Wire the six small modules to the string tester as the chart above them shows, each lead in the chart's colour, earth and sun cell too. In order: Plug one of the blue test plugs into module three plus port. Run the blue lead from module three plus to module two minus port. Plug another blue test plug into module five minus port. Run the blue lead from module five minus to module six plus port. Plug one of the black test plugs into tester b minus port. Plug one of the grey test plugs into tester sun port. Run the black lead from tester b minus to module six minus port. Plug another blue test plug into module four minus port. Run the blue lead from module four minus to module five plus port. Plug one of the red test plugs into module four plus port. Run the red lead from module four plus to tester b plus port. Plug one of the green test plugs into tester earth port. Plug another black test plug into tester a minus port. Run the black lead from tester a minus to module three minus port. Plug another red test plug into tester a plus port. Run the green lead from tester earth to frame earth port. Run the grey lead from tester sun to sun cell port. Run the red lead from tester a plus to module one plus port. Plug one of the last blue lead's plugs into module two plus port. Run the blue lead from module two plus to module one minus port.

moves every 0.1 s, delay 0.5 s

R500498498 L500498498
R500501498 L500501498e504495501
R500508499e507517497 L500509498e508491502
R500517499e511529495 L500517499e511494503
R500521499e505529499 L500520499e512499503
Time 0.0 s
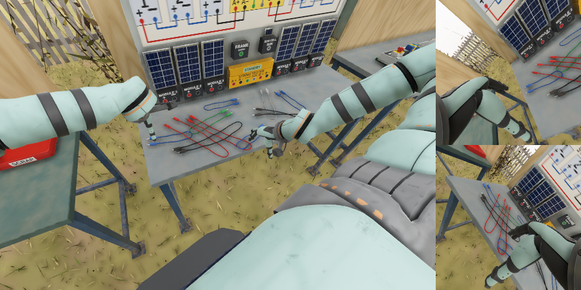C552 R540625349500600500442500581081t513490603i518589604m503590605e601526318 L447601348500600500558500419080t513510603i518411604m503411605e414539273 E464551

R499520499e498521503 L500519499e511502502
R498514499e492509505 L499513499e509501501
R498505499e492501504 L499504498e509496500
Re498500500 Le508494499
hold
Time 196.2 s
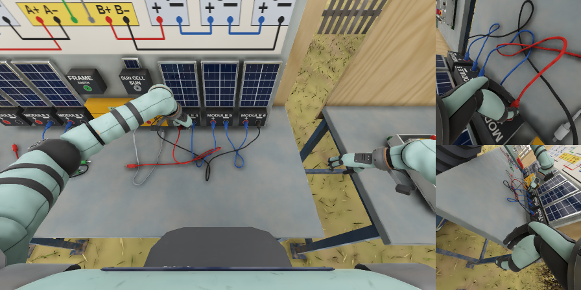C555 R603635321506599513409500541027t512519604i518559605m503559605e633575238 L464637371461584538408460495009t513472604i517450605m503451605e413584301 E500554

L499498497491498500500
hold
hold
Lt500496500i501504500m500502501
Lt500494500i501506500m500504500
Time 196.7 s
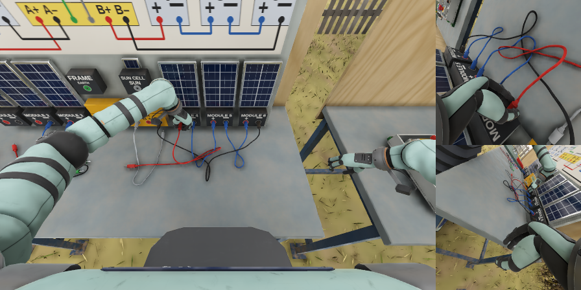C555 R604635321506599513409500541027t512519604i518559605m503559605e633575238 L464638370460589520409459498016t513475605i517447605m503447605e418581305 E500554

Li501506500m500505500
Lt500495500i500506500m500505500
L499498499t500498500i500502500m500501500
Lt501483494i499510496m500505498
Lt504469484i498519490m501510494
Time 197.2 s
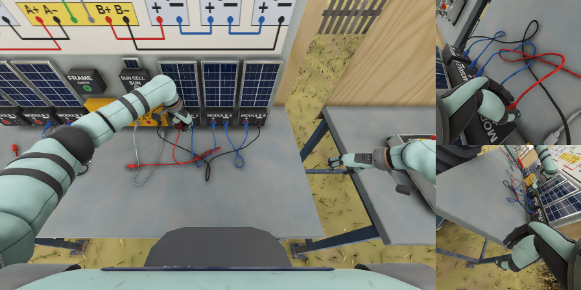C555 R604635321506599513409500541027t512519604i518559605m503559605e633575238 L464638369460591512409459500017t513476605i517446606m503446605e421580306 E500554

Lt506461476i498525485m501514492
Lt506462476i497526485m501515492
L499498501i496525486m500515493
L498498504499500500500
L497498506i497526485
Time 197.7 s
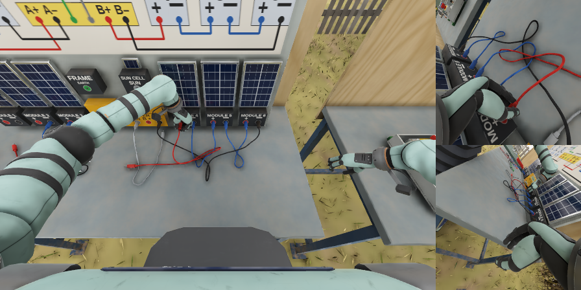C555 R603635321506599513409500541027t512519604i518559605m503559605e633575238 L463638369459591512409459500010t513473605i518451606m503449606e421580306 E500554

L497498507
L496498508
L496498510
L496497510
L495496510
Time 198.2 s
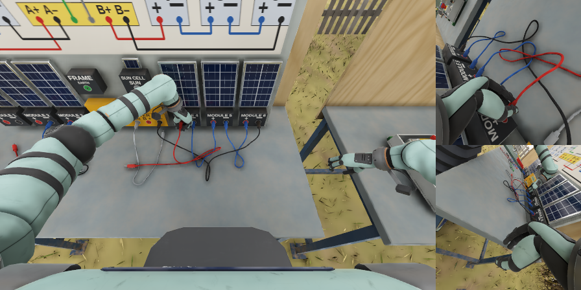C555 R604635321506599513409500541027t512519604i518559605m503559605e633575238 L463638370460591512409459500005t513469604i518452605m503449605e422579307 E500554

L494497510
L494497510
L496498510
L498499509
L500499504
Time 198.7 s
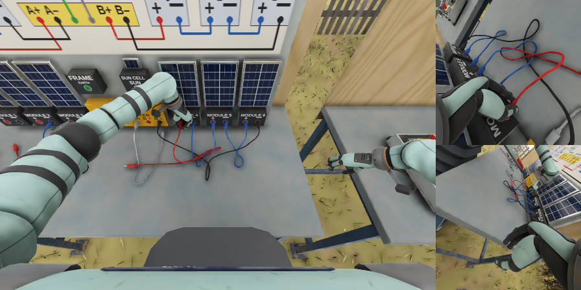C555 R603635321506599513409500541027t512519604i518559605m503559605e632575240 L463638373460591511409459501005t514468604i519451606m502448606e424579309 E500554

L501500499
L501500498
hold
hold
hold
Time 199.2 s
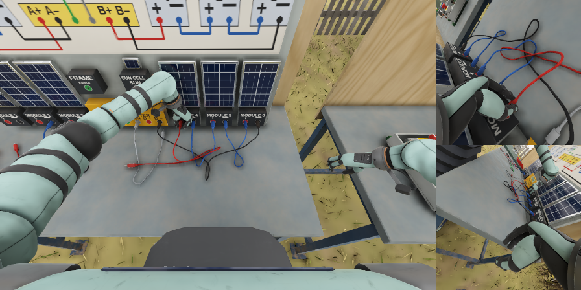C555 R603635322506599513409500541027t512519604i518559605m503559605e632575240 L462637374460591511409459501005t515467603i520450606m502447606e425578310 E500554

L500498500t505465479
L500497500t503474486i498520490m502512494
L501496500t500495497i499503497m502502498
L501495499t499510501i500491500m501494500
L502492498t500512501i500490500m501493500
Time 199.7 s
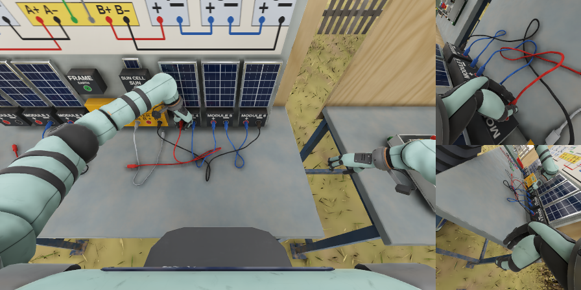C555 R604635321506599513409500541027t512519604i518559605m503559605e633575238 L463638371459591512409459501005t514468603i519451606m502448606e423579307 E500554

L503489494501498500500t500512501i500490500m501493500
L502484486501492498500t500506500i500496500m501497500
L498479478501486495500t500501500
L489480472502481493500m500501500
L480485470502477493500i500501500
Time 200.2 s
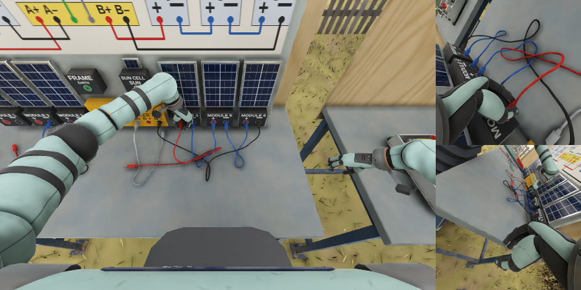C555 R604635321506599513409500541027t512519604i518559605m503559605e633575238 L464637371459591512409459500014t513473604i518447605m503445605e423579307 E500554

L472489471503475493500
L467491473503475493500
L463494474504475493500
L460497476505475494500
L459501477505475495500
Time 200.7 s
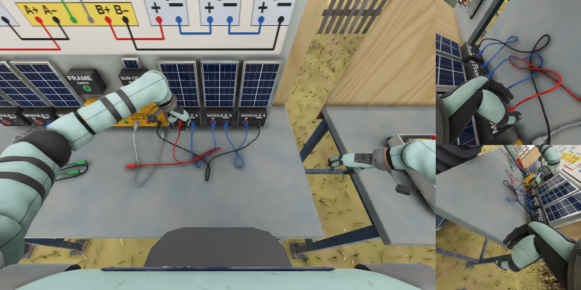C555 R603635321506599513409500541027t512519604i518559605m503559605e633575238 L462628361464593506409466477026t513480604i518441605m504441605e410578302 E500554

L459505479505475495500
L459509481506476496500
L461512483507476497500
L466517485507475498500
L470521488507475498500e497517469
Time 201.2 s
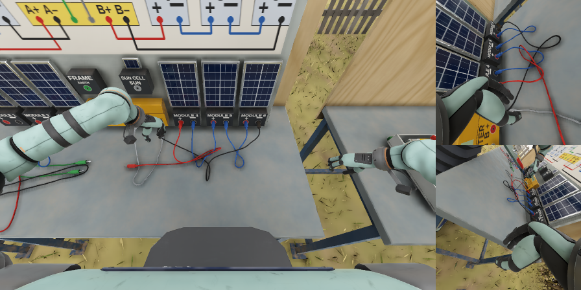C555 R604635321506599513409500541027t512519604i518559605m503559605e633575238 L443625347475597499427481434026t513480604i518442605m504441605e387577284 E500554

L477525491507476499500
L483528493507477500500
L491524496506482501500
L497517498504488501500
L500509499502494501500
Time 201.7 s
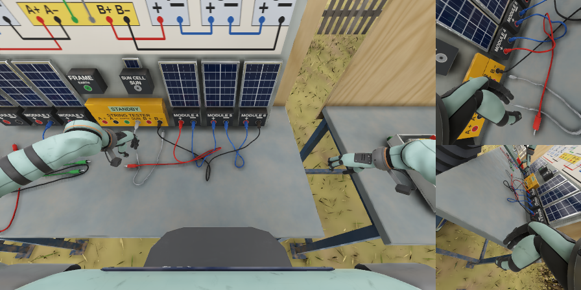C555 R604635321506599513409500541027t512519604i518559605m503559605e633575239 L423633338482598501466495406026t513480604i518442605m504441605e375576262 E500554

hold
L500499500500500500500
hold
L500499499
L502503500500497500500
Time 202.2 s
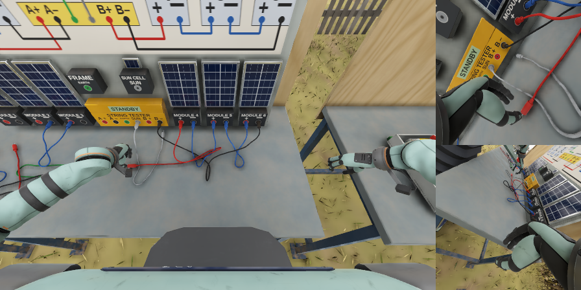C555 R604635321506599513409500541027t512519604i518559605m503559605e633575239 L417645336482598506498505400026t513480604i518442605m504441605e379590252 E500554

L505508501499495500500
L506512500499496500500
L504514500500496500500
L501512500
L500509499
L499506499
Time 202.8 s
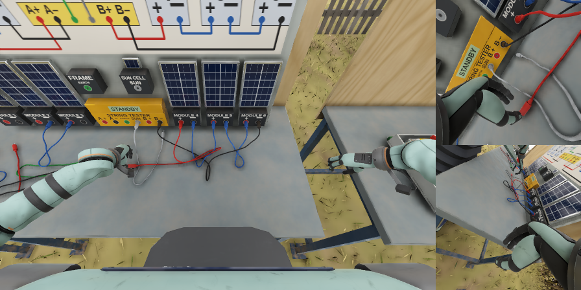C555 R604635321506599513409500541027t512519604i518559605m503559605e633575239 L417646336481598505501505400026t513480604i518442605m504441605e381592252 E500554

L500503499
hold
hold
hold
hold
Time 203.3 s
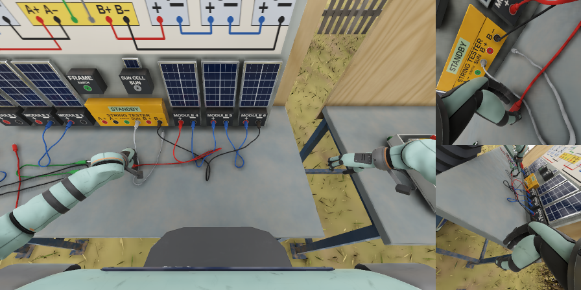C555 R604635321506599513409500541027t512519604i518559605m503559605e633575239 L419653336481598503506505400026t513480604i518442605m504441605e385598252 E500554

hold
hold
L500500500
Lt501500500
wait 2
Lt501495500i500505500m500505500
hold
Li500505500m500506500
Lt501495500i500505500m500506500
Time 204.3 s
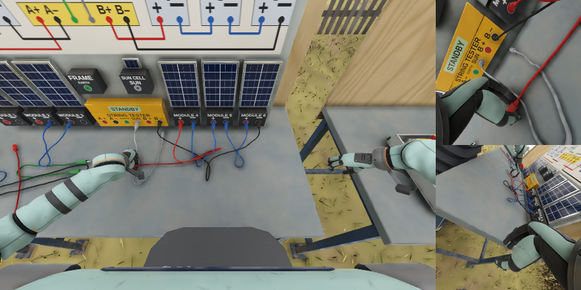C555 R604635321506599513409500541027t512519604i518559605m503559605e633575239 L419654336481598503506505400026t512480604i518442605m504441605e385598253 E500554

Li500505500m500506500
Lt501495500i500505500m500506500
Lt501495500i500505500m500506500
Lt501498499i500502499m500502499
Lt501491498i499505498m500503498
Lt502484495i499509496m500505497
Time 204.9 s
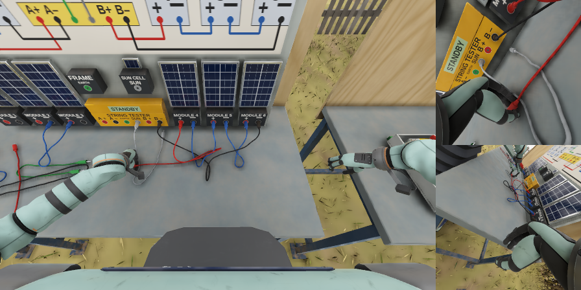C555 R604635321506599513409500541027t512519604i518559605m503559605e633575239 L419654336481598503506504400014t512475605i518448605m504449606e385598253 E500554

Lt503479492i499511495m500506496
hold
Lt502480493i499512496m501507497
Li500512495
L499496500i500513495
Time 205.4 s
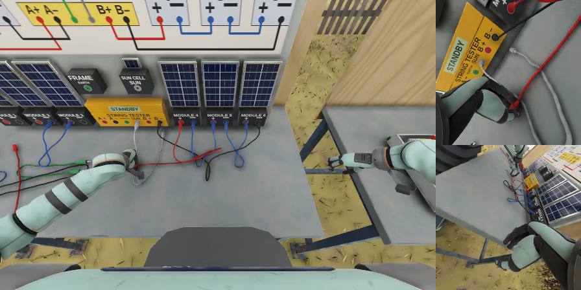C555 R604635321506599513409500541027t512519604i518559605m503559605e633575239 L419654336481598503506504400010t512475605i518452605m503453606e385598253 E500554

L499492499
L499484499500504500500
L500474500499511500500
L501470502499518500500
L503473504500524500500e479462509
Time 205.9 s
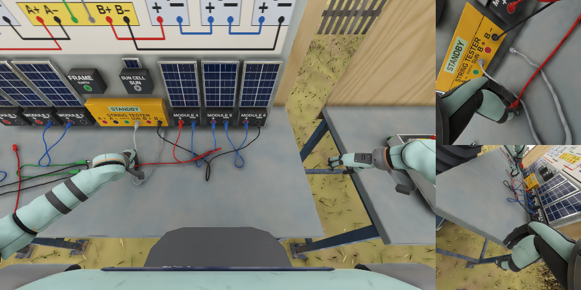C555 R604635321506599513409500541027t512519604i518559605m503559605e633575239 L419654336481598503506504400008t512473604i518452605m504452605e385598252 E500554

L504477507500527500500e482461512
L505480510499528500500e487465515
L507485512498529500500e492470518
L508488514499529499500
L508490517499528499500
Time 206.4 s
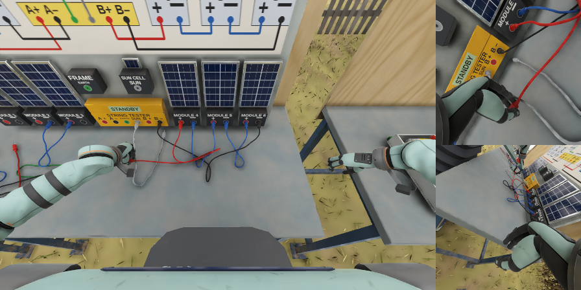C555 R604635321506599513409500541027t512519604i518559605m503559605e633575239 L420643337482598506485504401008t512474605i519453605m504452605e380590254 E500554

L508494518499528500500
L508496520499528500500e510498525
L508498521500528500500
L507500521500529500500
L506502522500529500500
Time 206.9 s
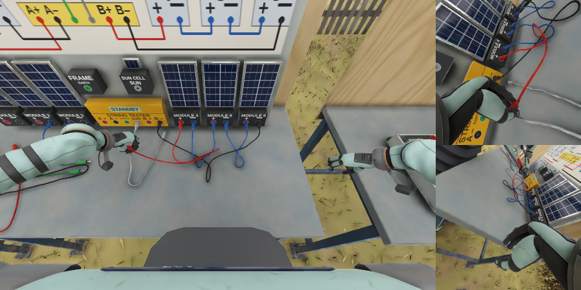C555 R604635321506599513409500541027t512519604i518559605m503559605e633575239 L424635344487598513436502423008t512474605i519453605m504452605e374572262 E500554

L505504522500528501500
L504505522500526501500
L502504518500520500500
L501501512
L500499506
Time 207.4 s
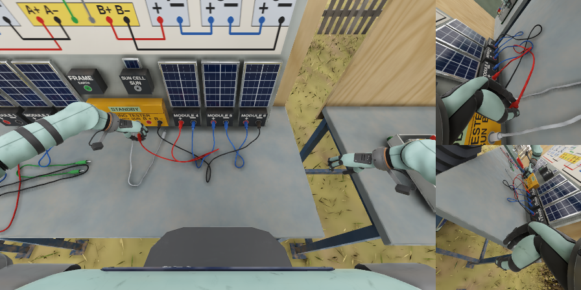C555 R604635321506599513409500541027t512519604i518559605m503559605e633575238 L428635356495598517406501467008t512474604i519453605m504452605e380572277 E500554

L499498501501500501500
hold
hold
L499499499
L499500500502500500500
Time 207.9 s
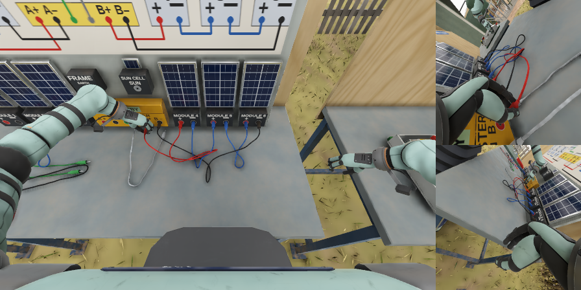C555 R604636321506599513409500541027t512519604i518559605m503559605e633575238 L430638366501598517400501501008t512473604i519453605m504452605e394578291 E500554

L500500501505499500500
L500499501505499500500
L500498502
L500498503
L500499503
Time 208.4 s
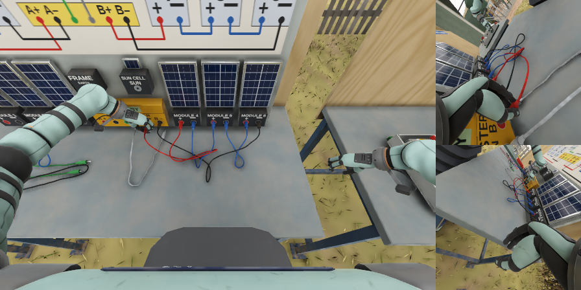C555 R604635321506599513409500541027t512519604i518559605m503559605e633575238 L430638366500598518400500501008t512473604i519453605m504452605e395578292 E500554

L500499503
L499498503
L499498502
L499499502
L499499503
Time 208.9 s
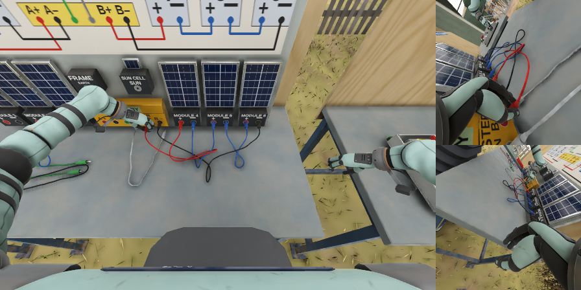C555 R604635321506599513409500541027t512519604i518559605m503559605e633575238 L430638368500597523400500500008t512473604i519453605m504452605e395578291 E500554

L499499505
L499499500
hold
hold
hold
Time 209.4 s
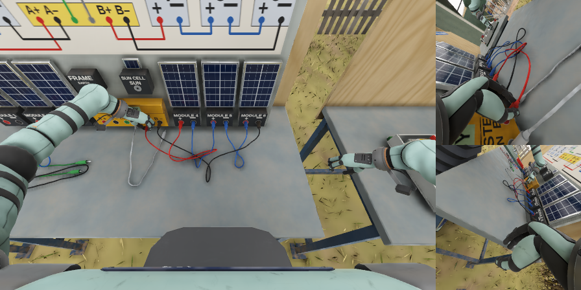C555 R604635321506599513409500541027t512519604i518559605m503559605e633575239 L430638370500597523400500500008t512473604i519453605m504452606e396578293 E500554

hold
hold
L500499499
L501499500
L501499501
